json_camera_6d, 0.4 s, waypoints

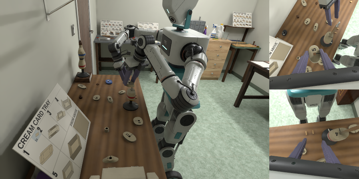R -56 -56 1194, 32 86 40, -18 47 -86, 60. L -30 -44 908, -32 65 69, 77 -26 59, 44. Base. Camera 667, 7 -87 -48
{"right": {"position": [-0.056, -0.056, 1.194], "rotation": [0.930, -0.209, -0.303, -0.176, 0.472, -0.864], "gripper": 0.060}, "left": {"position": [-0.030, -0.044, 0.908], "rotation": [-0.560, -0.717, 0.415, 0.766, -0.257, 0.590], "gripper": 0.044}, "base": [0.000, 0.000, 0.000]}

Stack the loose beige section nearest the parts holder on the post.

{"right": {"position": [-0.085, -0.043, 1.239], "rotation": [0.914, -0.401, 0.052, 0.260, 0.486, -0.834], "gripper": 0.060}, "left": {"position": [-0.001, -0.118, 0.938], "rotation": [-0.240, -0.783, 0.574, 0.955, -0.084, 0.285], "gripper": 0.035}, "base": [0.000, 0.000, 0.000]}
